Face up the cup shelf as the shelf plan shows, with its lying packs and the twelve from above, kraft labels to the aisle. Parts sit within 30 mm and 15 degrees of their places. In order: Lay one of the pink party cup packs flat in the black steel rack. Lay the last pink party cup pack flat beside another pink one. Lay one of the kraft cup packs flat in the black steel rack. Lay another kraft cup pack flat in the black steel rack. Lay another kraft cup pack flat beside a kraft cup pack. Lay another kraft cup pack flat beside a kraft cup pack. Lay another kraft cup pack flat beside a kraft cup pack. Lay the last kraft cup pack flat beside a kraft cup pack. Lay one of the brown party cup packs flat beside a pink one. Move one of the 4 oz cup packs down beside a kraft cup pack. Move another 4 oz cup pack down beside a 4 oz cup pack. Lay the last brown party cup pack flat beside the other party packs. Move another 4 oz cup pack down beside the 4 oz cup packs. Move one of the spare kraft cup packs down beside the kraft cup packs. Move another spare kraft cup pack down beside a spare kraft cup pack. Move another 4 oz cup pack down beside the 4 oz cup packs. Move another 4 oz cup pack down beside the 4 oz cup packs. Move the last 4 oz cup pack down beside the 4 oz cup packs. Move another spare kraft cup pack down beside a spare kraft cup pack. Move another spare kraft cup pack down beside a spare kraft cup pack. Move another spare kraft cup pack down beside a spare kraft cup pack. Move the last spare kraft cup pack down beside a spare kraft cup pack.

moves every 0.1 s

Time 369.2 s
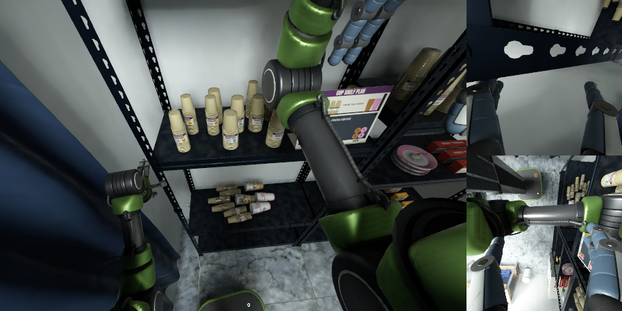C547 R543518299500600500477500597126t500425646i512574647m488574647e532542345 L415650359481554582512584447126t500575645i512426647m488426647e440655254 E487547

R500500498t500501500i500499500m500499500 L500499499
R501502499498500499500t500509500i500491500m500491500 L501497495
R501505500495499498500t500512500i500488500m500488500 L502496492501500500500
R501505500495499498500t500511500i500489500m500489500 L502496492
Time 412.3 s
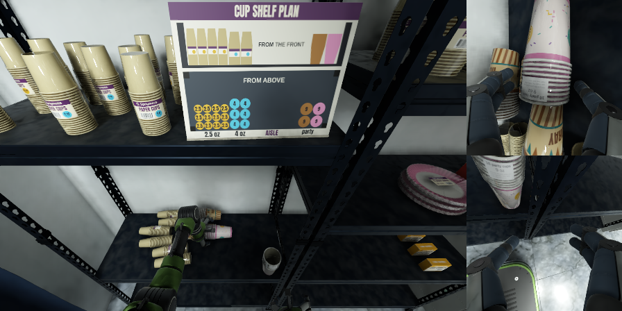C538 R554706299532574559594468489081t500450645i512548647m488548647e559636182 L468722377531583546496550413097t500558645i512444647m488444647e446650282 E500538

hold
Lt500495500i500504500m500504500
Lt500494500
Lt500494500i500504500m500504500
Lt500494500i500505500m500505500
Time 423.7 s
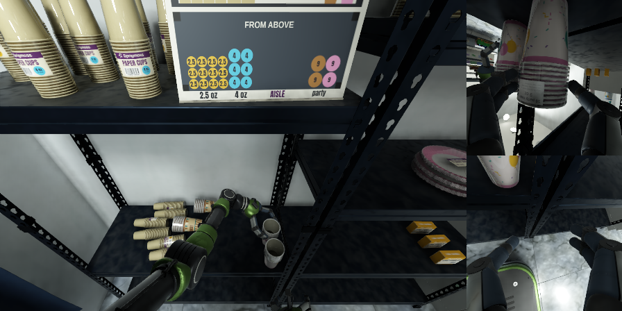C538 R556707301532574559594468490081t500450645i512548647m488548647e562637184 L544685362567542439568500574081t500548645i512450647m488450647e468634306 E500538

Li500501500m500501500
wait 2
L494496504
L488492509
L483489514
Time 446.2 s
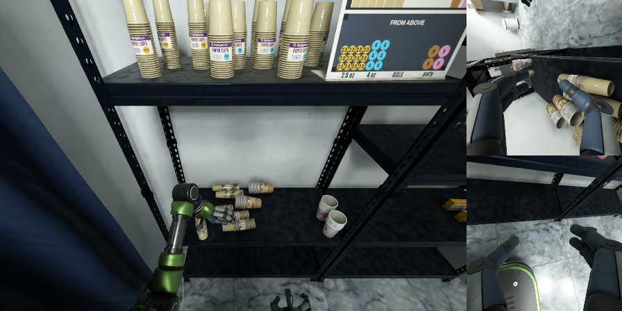C538 R555714297532574559594468489081t500450645i512548647m488548647e561644180 L495676358583555490449582525048t500533645i512468646m488468646e449659276 E500538

L495506519512517513500
L492507520512517513500
L489510520512517513500
L488511520512517513500
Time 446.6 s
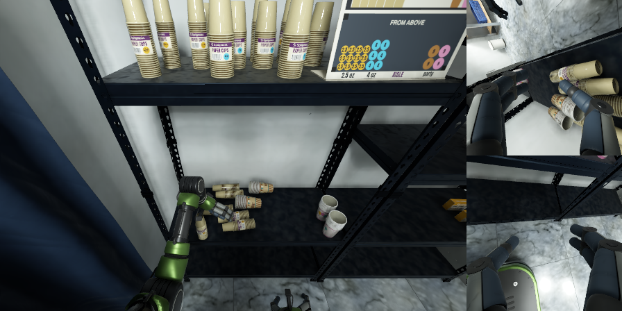C538 R555714297532574559594468489081t500450645i512548647m488548647e560644180 L492679364571568483445569547048t500533645i512468646m488468646e451656283 E500538

L486512521512517513500
L485512522511517513500
L484513522511517513500
L483513522511517513500
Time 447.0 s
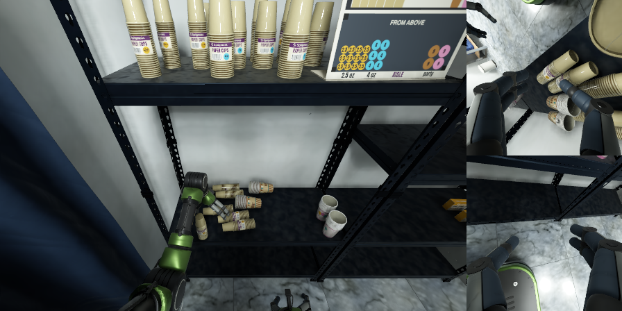C538 R555714297532574559594468489081t500450645i512548647m488548647e560644179 L487684372556580480447554566048t500533645i512468646m488468646e452653289 E500538

L483513522511517513500
L482513523511517513500
L482513523511517514500
L482514523511518514500
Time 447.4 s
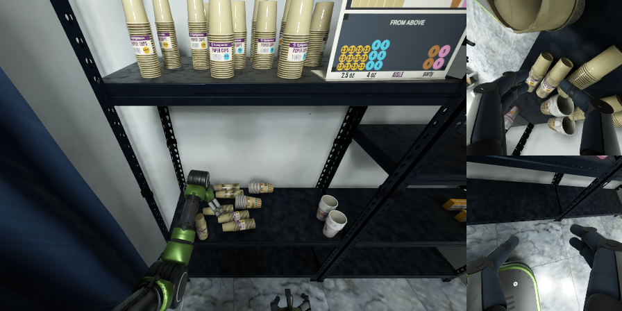C538 R555714297532574559594468489081t500450645i512548647m488548647e560644179 L480689380539590480455537581048t500533645i512468646m488468646e453650292 E500538

L482513523511518514500
L482514523511518513500
L481514522511517513500
L480514522511517513500
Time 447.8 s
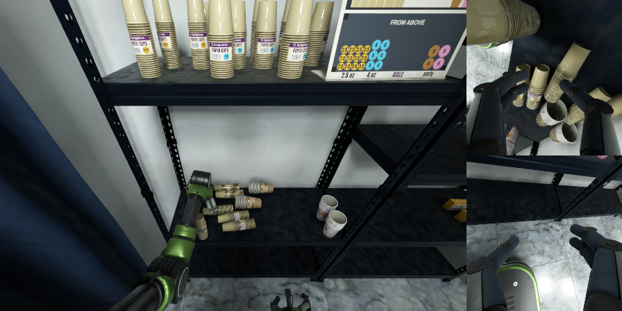C538 R555714297532574559594468489081t500450645i512548647m488548647e560644179 L475694387523596485467523592048t500533645i512468646m488468646e454649295 E500538

L480513521510516513500
L481513519510516513500
L483511516508514511500
L486509512507511509500
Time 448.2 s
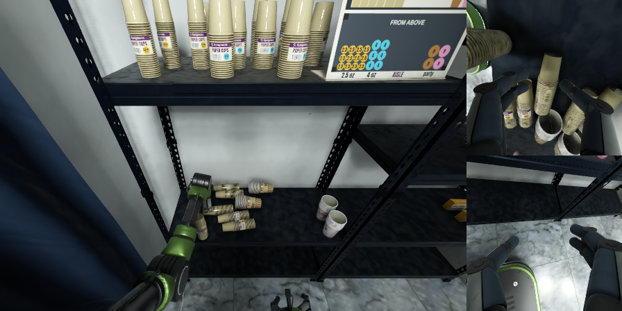C538 R555714297532574559594468489081t500450645i512548647m488548647e560644179 L467699394505600493485507599048t500533645i512468646m488468646e454648296 E500538

L491505508505507506500
hold
hold
hold
hold
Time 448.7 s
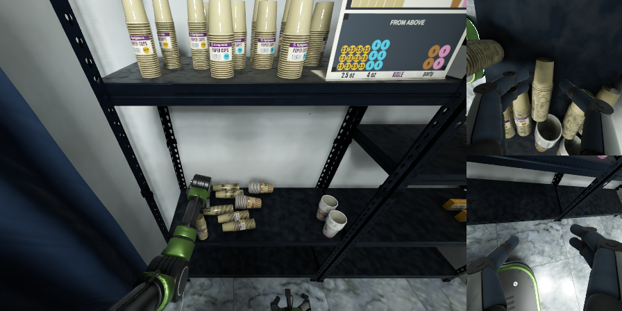C538 R555714297532574559594468489081t500450645i512548647m488548647e560644179 L465700396500600497489504599048t500533645i512468646m488468646e454648295 E500538

L499508500
L498517500
L497524500500501500500
L498525499
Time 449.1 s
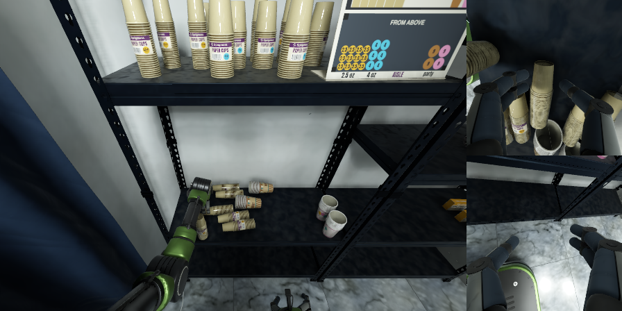C538 R555714297532574559594468489081t500450645i512548647m488548647e560644179 L465706396500600496489504599048t500533645i512468646m488468646e453648295 E500538

L499522499
L499519499
L500515499
L500512499
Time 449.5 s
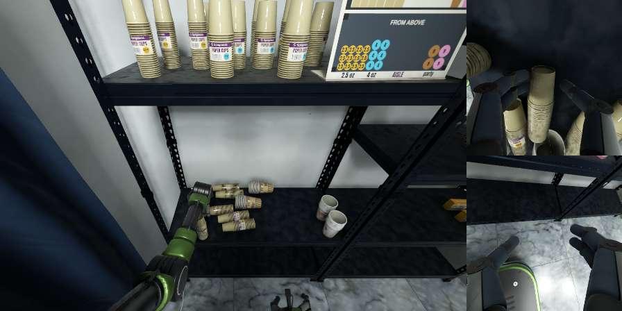C538 R555714297532574559594468489081t500450645i512548647m488548647e560644179 L465712396500600496490504599048t500533645i512468646m488468646e453648296 E500538

L500507499
L500504499
hold
Lt500496500i500504500m500504500
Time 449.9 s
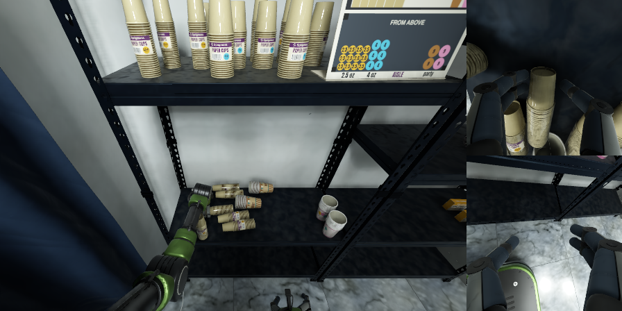C538 R555714297532574559594468489081t500450645i512548647m488548647e560644179 L465714396500600497490504599048t500533645i512468646m488468646e453648296 E500538

Li500505500m500505500
Lt500496500
Lt500496500i500505500m500505500
Lt500496500i500505500m500505500
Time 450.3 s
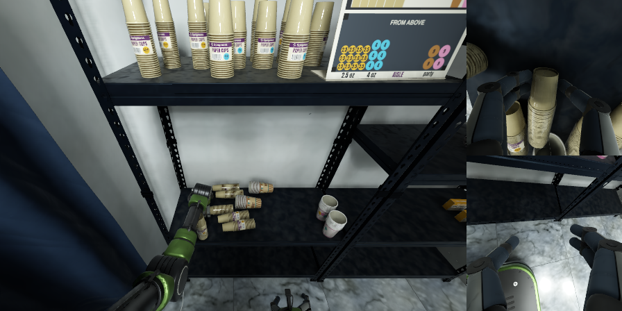C538 R555714297532574559594468489081t500450645i512548647m488548647e560644179 L465714396500600497490504599040t500529645i512473646m488472647e453648296 E500538

Lt500501500m500499500
Li500501500m500499500
Lt500494499i500503499m500505499
Lt500487497i500507498m500510498
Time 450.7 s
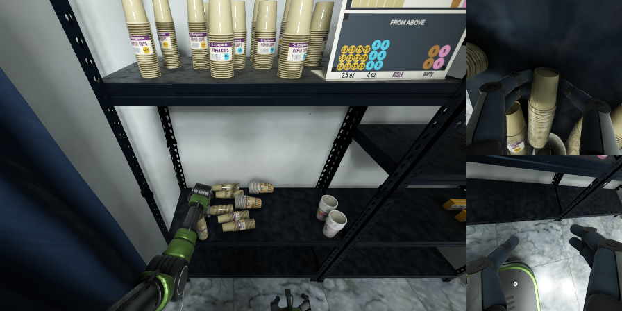C538 R555714297532574559594468489081t500450645i512548647m488548647e560644179 L465714396500600497490504599039t500529645i512475646m488472647e453648296 E500538

Lt500483496i500511497m500513497
Li500512497
Lt500486496i500513497m500513497
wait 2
L500493499
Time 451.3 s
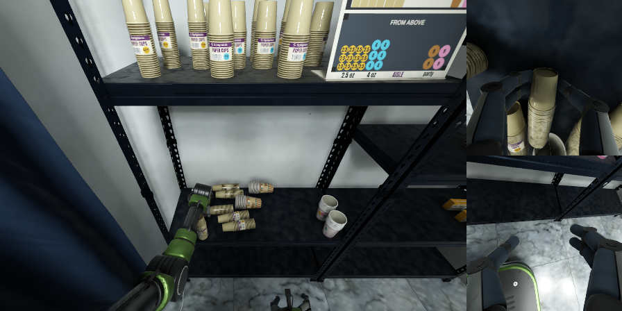C538 R555714297532574559594468489081t500450645i512548647m488548647e560644179 L465714396500600496490504599034t500526645i512476646m488474647e453648296 E500538

L500486499
L500480499
L500477499
L500476500
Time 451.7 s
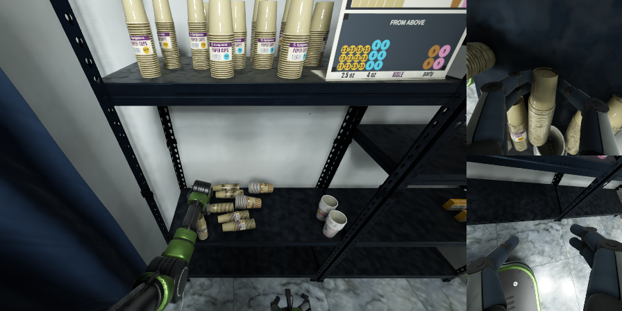C538 R555714297532574559594468489081t500450645i512548647m488548647e560644179 L465708396500600497490503599034t500526645i512476646m488474647e453649295 E500538

L500478500
L500483500
hold
hold
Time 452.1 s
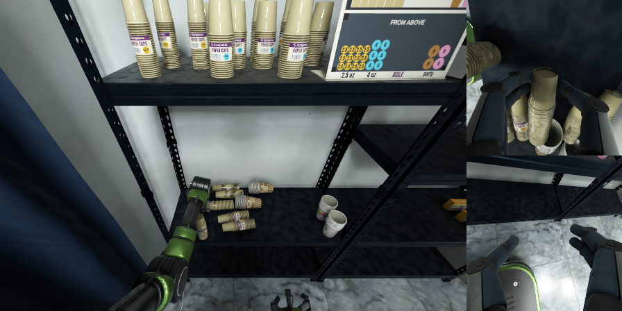C538 R555714297532574559594468489081t500450645i512548647m488548647e560644179 L465703396500600497490503599034t500526645i512476646m488474647e453648295 E500538

hold
hold
L497493503501500505500
L494487508503501511500
L493481511505502516500
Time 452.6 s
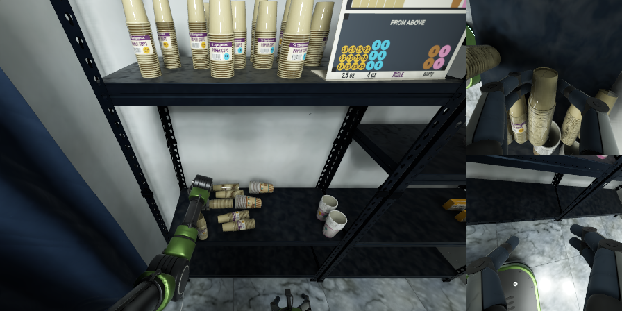C538 R555714297532574559594468489081t500450645i512548647m488548647e561644179 L464700398493600498490501600034t500526645i512476646m488474647e454648296 E500538

L492480512506503520500
L493479511506504522500
L495480509506505523500
L496481508506505523500
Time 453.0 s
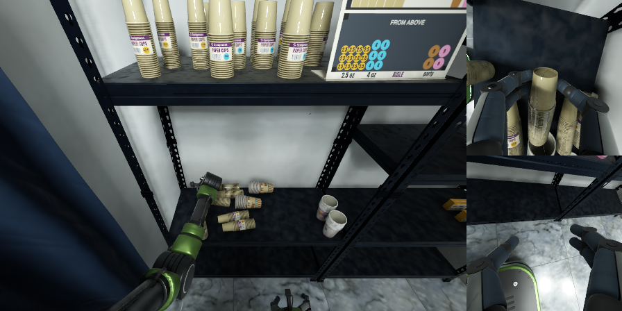C538 R555714297532574559594468489081t500450645i512548647m488548647e560644179 L461694402469595506496492600034t500526645i512476646m488474647e458646297 E500538

L496482506506505523500
L496482505506505523500
L496483504506505523500
L497484504506505522500
